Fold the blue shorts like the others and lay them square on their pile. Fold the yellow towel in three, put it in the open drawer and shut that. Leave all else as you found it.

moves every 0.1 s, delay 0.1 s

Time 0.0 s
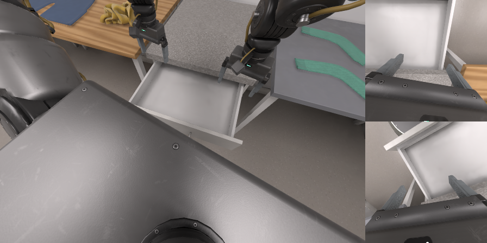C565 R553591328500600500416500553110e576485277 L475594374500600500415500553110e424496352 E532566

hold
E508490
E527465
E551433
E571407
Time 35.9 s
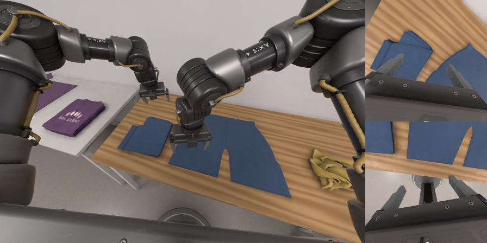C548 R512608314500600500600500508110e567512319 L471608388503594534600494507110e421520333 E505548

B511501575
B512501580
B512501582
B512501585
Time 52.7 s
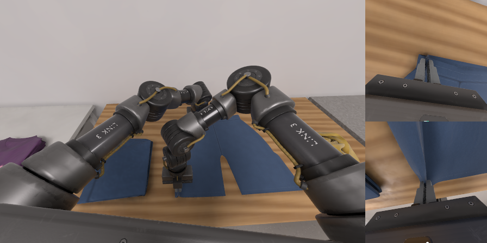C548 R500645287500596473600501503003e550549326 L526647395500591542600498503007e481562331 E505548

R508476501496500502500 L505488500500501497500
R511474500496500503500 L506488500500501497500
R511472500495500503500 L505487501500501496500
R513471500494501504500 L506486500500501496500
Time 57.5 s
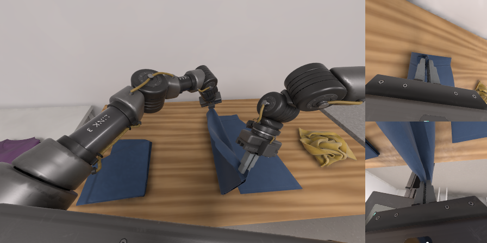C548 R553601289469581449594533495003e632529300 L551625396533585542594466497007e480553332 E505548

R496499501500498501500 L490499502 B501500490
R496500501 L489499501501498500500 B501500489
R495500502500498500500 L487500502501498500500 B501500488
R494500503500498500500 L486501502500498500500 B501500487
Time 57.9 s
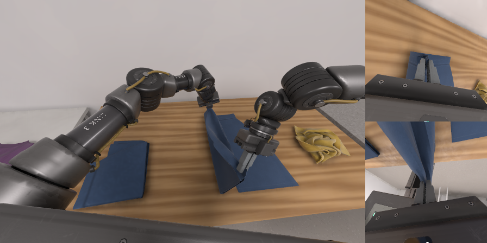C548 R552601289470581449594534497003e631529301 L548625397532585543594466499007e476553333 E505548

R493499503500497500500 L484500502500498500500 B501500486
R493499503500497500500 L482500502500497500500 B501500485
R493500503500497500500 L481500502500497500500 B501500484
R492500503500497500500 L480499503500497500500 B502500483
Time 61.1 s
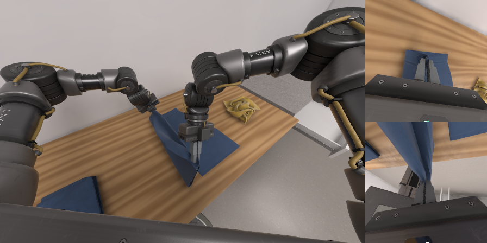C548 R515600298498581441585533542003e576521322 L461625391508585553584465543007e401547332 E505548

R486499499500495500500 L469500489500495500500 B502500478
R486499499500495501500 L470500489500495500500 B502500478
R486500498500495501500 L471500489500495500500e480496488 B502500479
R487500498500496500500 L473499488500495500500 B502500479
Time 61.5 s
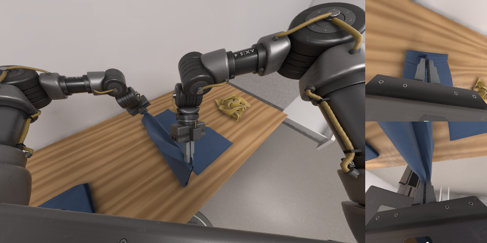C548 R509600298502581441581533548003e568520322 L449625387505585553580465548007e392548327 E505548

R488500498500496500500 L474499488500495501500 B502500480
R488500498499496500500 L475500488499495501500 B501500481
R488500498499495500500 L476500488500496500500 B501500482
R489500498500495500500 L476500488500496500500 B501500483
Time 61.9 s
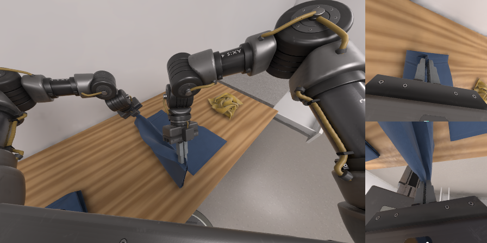C548 R504600298505581441578533552003e560519321 L439625383500585553577466554007e385547323 E505548

R489499498500496500500 L477500488500496500500 B502500484
R490499498500497500500 L479500489500496500500 B502500485
R491500498500497500500 L481499490500497500500 B501500486
R492500498500497500500 L482500490500497500500 B501500487
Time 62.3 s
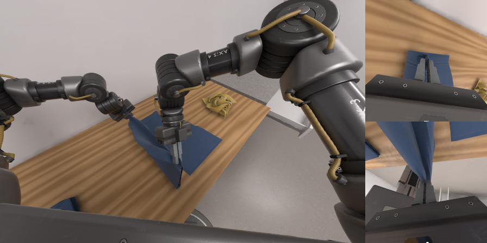C548 R500600297509580441575533557003e553518320 L430625378498585553574465558007e378547318 E505548

R492500497500497500500 L483499490500497500500 B501500488
R493500498500497500500 L484500491500497500500 B501500489
R493500499500497500500 L485500492500497500500 B501500490
R494499499 L487500492500497500500 B501500491
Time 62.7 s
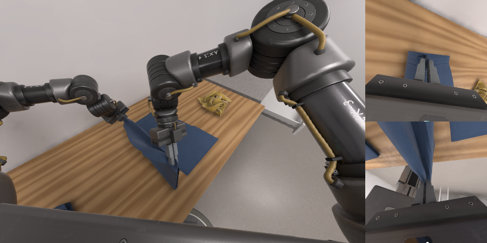C548 R497600297511581442573533560003e548518319 L423625375496585553572465561007e373547313 E505548

R494499498500498500500 L488499493 B500500492
R495500498500498500500 L490499493500498500500 B500500494
R496500498500498500500 L491499494500498500500 B500500495
R496500499499498501500 L492500495 B501500496
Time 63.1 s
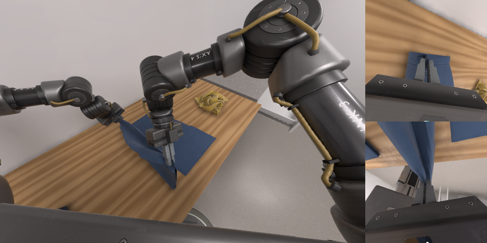C548 R494600296513581443571533562003e544517317 L418625372494585553570465563007e370548309 E505548

R497500499 L494501497500499501500
R498500500 L495500497500499501500 B500500499
R499500499500499500500 L496500497500499500500
R499499499 L497499497
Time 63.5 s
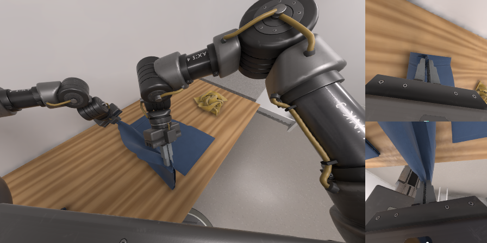C548 R493600296514580442570534563003e543517317 L416625370493585552569466564007e368548308 E505548

R499499499 L498499498
R499500500
hold
L500500500
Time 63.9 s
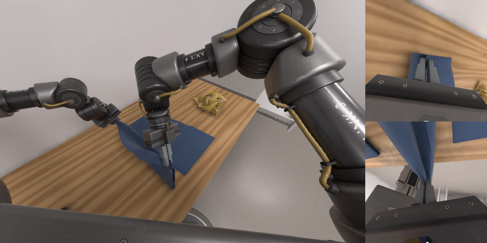C548 R493600296514581443569533564003e542517317 L415625370493585552568465565007e368548307 E505548

hold
hold
hold
hold
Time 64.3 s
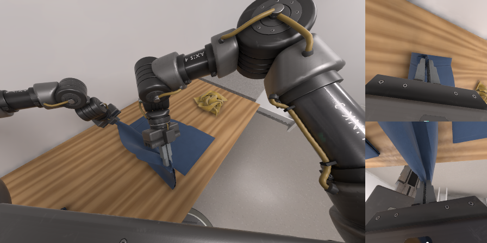C548 R493600296514581443569533564003e542517317 L415625370493585553568466565007e367548307 E505548

hold
hold
hold
hold
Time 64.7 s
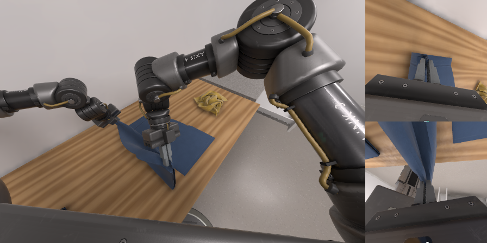C548 R493600296514581443569533564003e542517316 L415625370493585552568466565007e367548307 E505548

hold
hold
hold
R501500501 L501499501
R505500506500501502500 L503500503498499501500
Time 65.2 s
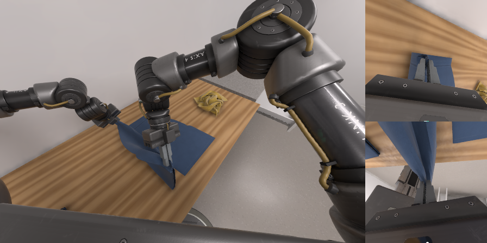C548 R493600296514581443569533564003e542517316 L415625370493585552568466565007e367548307 E505548

R511500512499501505500 L505500505497499503500
R515501516499502507500 L507501508496499505500
R518502518499502507500 L509501509495498505500
R519502520500503508500 L509501510494498505500
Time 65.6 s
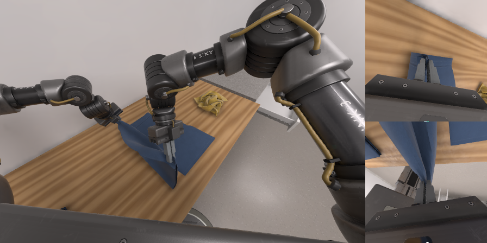C548 R496601300509581442568537563003e548517318 L416625371490586550569470566007e372547311 E505548

R519503522500503508500 L508501509494498506500e528488524
R520504524499503509500 L509501510494498507500e532484525
R523506526499503510500 L511501512493497507500e539480527
R525508528499503511500 L513503514492497507500e543483527
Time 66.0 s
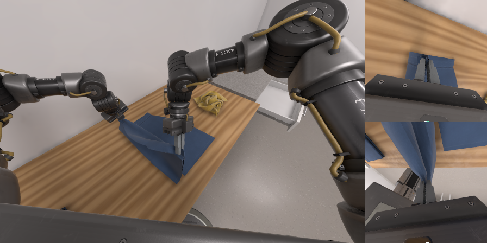C548 R503602308499581442566545560003e561519321 L420626375482589542569480570007e382543320 E505548

R527510530500504512500 L513504515491497508500e547484526
R527511531500504512500 L513504515491497509500e550488525
R528513532500504513500 L513505515491497509500e551495523
R528519531500504513500 L514508516491497509500e551504521
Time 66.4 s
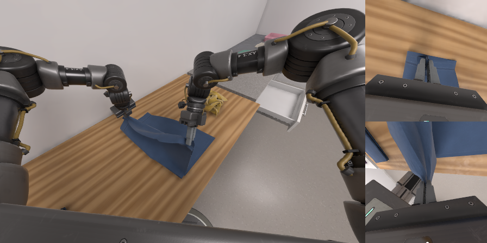C548 R513605319483579442561555557003e575523323 L424627380472591531567496574007e399537330 E505548

R528525532500504514500 L514513517491497508500e553513520
R526530531500504513500 L514516517491497508500
R525534530500504512500 L513518516491498508500
R523536525500504510500 L512519513492498508500
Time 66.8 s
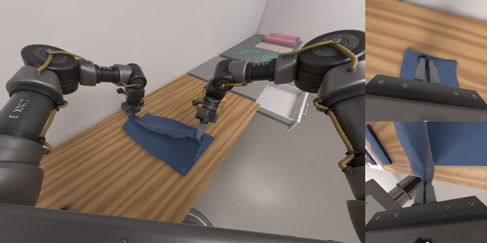C548 R523614331467575443553565554003e587531324 L430632387461590519563512576007e419540337 E505548

R520534522500503509500 L510518511494498507500e551524507
R516533518500502507500 L509516509496498507500e548524504
R513531516500502505500 L507514508498499507500
R511530513500502504500 L505514507499500508500
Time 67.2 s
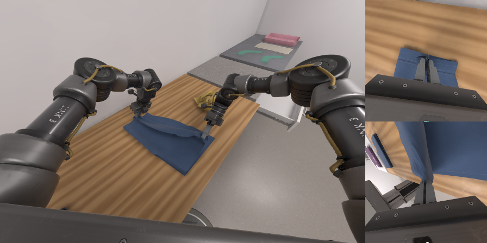C548 R531628340455570444547571552003e591543325 L434639391452587509559525576007e439550340 E505548

R509527511500501503500 L504513506500500508500
R508525508500501502500 L504511505500500507500
R506524507500501502500 L503510504501500506500
R506522506 L502509504501500506500
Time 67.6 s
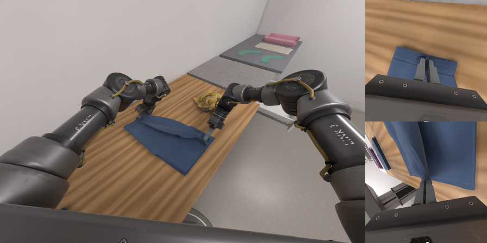C548 R535639344451568445545574551003e589553326 L436644394443582508556532576007e454561339 E505548

R504519505500500501500 L502508503501500506500
R502512503500500501500 L503505502
R501506501 L501502501
hold
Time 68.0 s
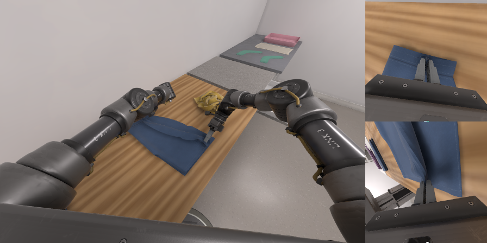C548 R537646346450567445544574550003e586559326 L437647395438578508554535577007e464571335 E505548

hold
hold
hold
hold
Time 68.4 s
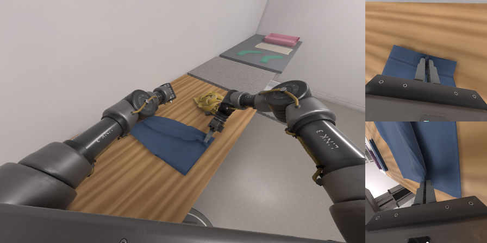C548 R537647347450567445544574550003e586559326 L437647395438578508554535577007e465572335 E505548

hold
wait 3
R501499500500500500510 L500500500500500500506
R501499501500500500520 L500499500500500500519
R501498501
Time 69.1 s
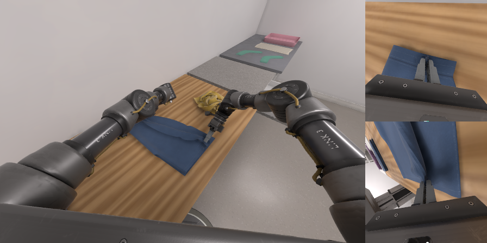C548 R537647347450567445544574550003e586559326 L437647395438578508554535577007e464572335 E505548

R501499501 L500498500
R501499501 L500499500
hold
hold
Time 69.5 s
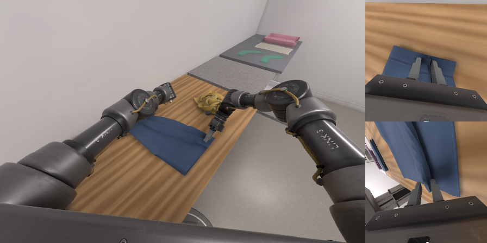C548 R538646347450567445544574550023e586559326 L437647395438578508554535577026e464571335 E505548

hold
R505495504 L503494499501500499500
R510490509500500500504 L507487498502501499503
R513485513 L509480498503501498500
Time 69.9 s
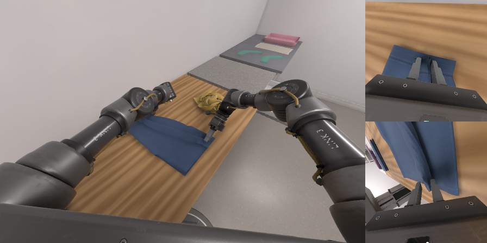C548 R539645348450567445544574550023e586559326 L438646395438578509554534577026e464570336 E505548

R512483514500500500506 L511478496503502497505
R509480513501500499500 L511476495504502495500
R503478511501500498503 L510474493504503493503
R498477509503502495500 L508474491503505491500e465452502
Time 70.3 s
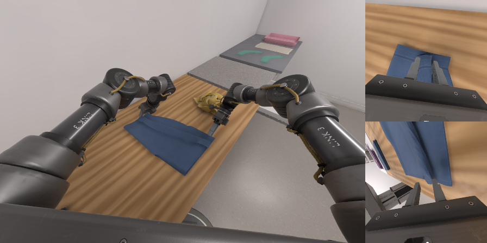C548 R543638353450567446544574551033e585555326 L442637393442580515558528577034e454556339 E505548

R495478510505504492503 L507474489502507489500e466450499
R495479511508505488500 L506477487500508488500
R496482512509506485500 L505479486499509487504
R495484512510506485500 L503484488498509487500
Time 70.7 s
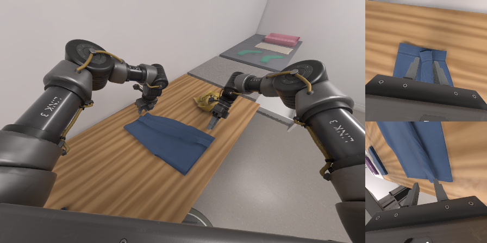C548 R542630357456577453555564553036e585546326 L444627389456587521568517572038e440538339 E505548

R495488511509506486504 L501488490498508488500
R496490510508506487500 L500491491498507490500
R498493509507505489500 L499493492499506492500
R499496505504503493500 L499497495499504495500
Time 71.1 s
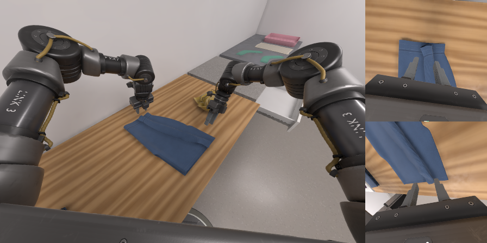C548 R540625362468588466570546554040e583536325 L445623386471593523577508564038e425530337 E505548

hold
R500500500 L501500500
hold
hold
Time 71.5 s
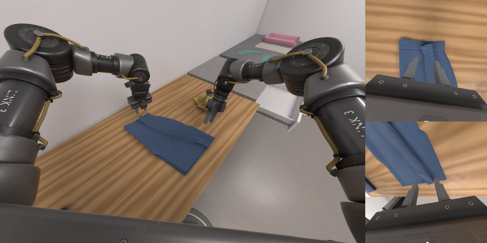C548 R540624363472591468573542554040e581534325 L445622385475594523578506562038e420529335 E505548

hold
hold
R499500499
hold
